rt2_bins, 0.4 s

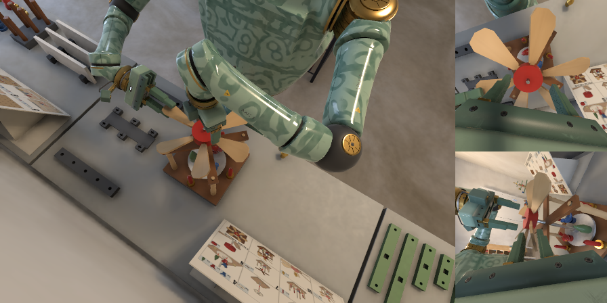R 400 -75 258, 0 98 -19, 49 -17 -85, 24. L 398 49 288, -1 0 -100, 48 88 -1, 80. Base. Camera 642 237 832, -36 -18 -92, -54 84 5

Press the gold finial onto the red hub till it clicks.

0 128 69 127 88 99 154 199 114 199 138 133 143 181 130 128 128 128
